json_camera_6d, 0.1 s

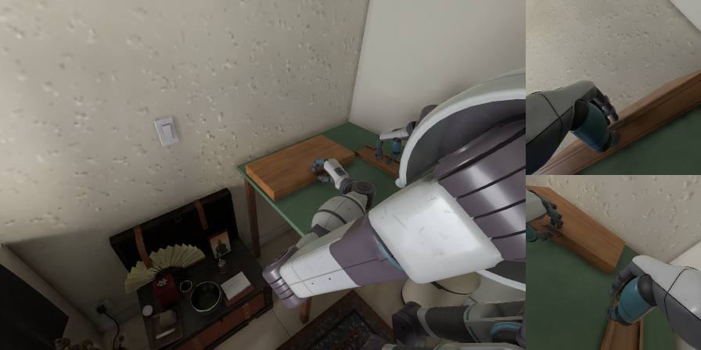R 545 -76 1116, 5 79 61, -54 -49 68, 21, tips 21 37 154, 30 78 155, 6 79 155. L 255 -11 1124, -37 13 92, 38 92 3, 22, tips 21 -37 153, 30 -80 155, 5 -80 155. Base. Camera 748, -5 -79 -61
{"right": {"position": [0.545, -0.076, 1.116], "rotation": [-0.837, 0.370, -0.403, -0.544, -0.490, 0.681], "gripper": 0.021, "thumb": [0.021, 0.037, 0.154], "index": [0.030, 0.078, 0.155], "middle": [0.006, 0.079, 0.155]}, "left": {"position": [0.255, -0.011, 1.124], "rotation": [0.846, -0.359, 0.394, 0.381, 0.924, 0.025], "gripper": 0.022, "thumb": [0.021, -0.037, 0.153], "index": [0.030, -0.080, 0.155], "middle": [0.005, -0.080, 0.155]}, "base": [0.000, 0.000, 0.000]}

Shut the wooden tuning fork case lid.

{"right": {"position": [0.545, -0.076, 1.115], "rotation": [-0.837, 0.370, -0.403, -0.544, -0.490, 0.681], "gripper": 0.021, "thumb": [0.021, 0.037, 0.154], "index": [0.030, 0.078, 0.155], "middle": [0.006, 0.079, 0.155]}, "left": {"position": [0.271, -0.001, 1.101], "rotation": [0.846, -0.357, 0.395, 0.387, 0.922, 0.006], "gripper": 0.036, "thumb": [0.021, -0.029, 0.153], "index": [0.030, -0.085, 0.155], "middle": [0.005, -0.085, 0.155]}, "base": [0.000, 0.000, 0.000]}
